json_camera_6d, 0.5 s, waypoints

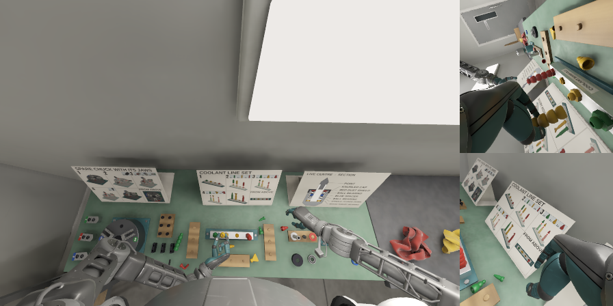R 290 313 728, -18 45 87, -47 -82 33, 19, tips 15 24 124, 15 70 125, 7 44 74, -10 40 66. L -35 410 755, 6 -78 63, -100 -5 3, 9, tips 15 -29 124, 16 -61 126, 7 -45 63, -10 -42 56. Base. Head 0 69. Camera 1817, 0 -36 -93
{"right": {"position": [0.290, 0.313, 0.728], "rotation": [-0.866, 0.347, -0.360, -0.466, -0.823, 0.326], "gripper": 0.019, "thumb": [0.015, 0.024, 0.124], "index": [0.015, 0.070, 0.125], "middle": [0.007, 0.044, 0.074], "ring": [-0.010, 0.040, 0.066]}, "left": {"position": [-0.035, 0.410, 0.755], "rotation": [-0.008, 0.626, 0.780, -0.998, -0.051, 0.031], "gripper": 0.009, "thumb": [0.015, -0.029, 0.124], "index": [0.016, -0.061, 0.126], "middle": [0.007, -0.045, 0.063], "ring": [-0.010, -0.042, 0.056]}, "base": [0.000, 0.000, 0.000], "head": [-0.001, 1.199]}

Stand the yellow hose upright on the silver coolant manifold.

{"right": {"position": [0.290, 0.313, 0.728], "rotation": [-0.866, 0.347, -0.360, -0.466, -0.823, 0.326], "gripper": 0.019, "thumb": [0.015, 0.023, 0.124], "index": [0.015, 0.070, 0.125], "middle": [0.007, 0.044, 0.074], "ring": [-0.010, 0.041, 0.065]}, "left": {"position": [-0.028, 0.430, 0.760], "rotation": [0.017, 0.487, 0.873, -1.000, 0.005, 0.016], "gripper": 0.000, "thumb": [0.018, -0.048, 0.119], "index": [0.018, -0.044, 0.119], "middle": [0.007, -0.045, 0.062], "ring": [-0.010, -0.043, 0.056]}, "base": [0.000, 0.000, -0.001], "head": [-0.004, 1.197]}
